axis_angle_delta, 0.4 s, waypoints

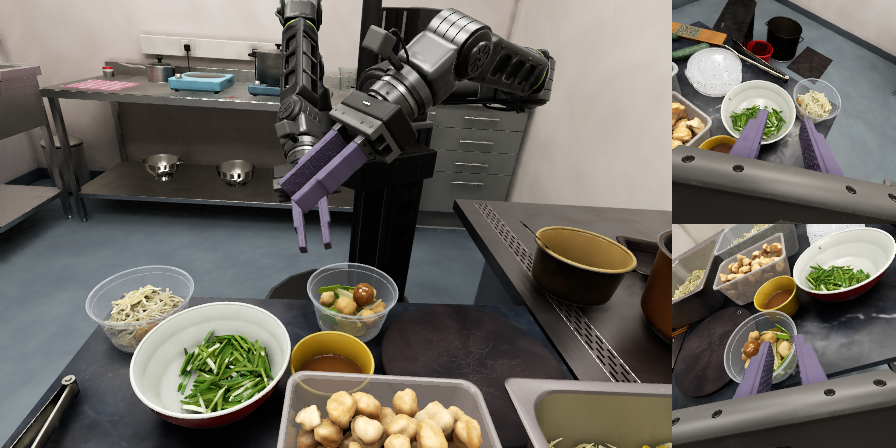R 413 487 112, 30 77 -56, 85 -48 -22, 27. L 484 561 239, 76 -11 -65, -15 -99 0, 40. Camera 694 950 419, -51 -73 -45, -84 54 6

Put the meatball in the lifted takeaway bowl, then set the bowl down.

right position: -1.6 -3.5 0.6; rotation: 0.15 0.37 -0.92 0.9
left position: 0.0 0.0 0.0; rotation: 0.32 -0.21 -0.93 0.5
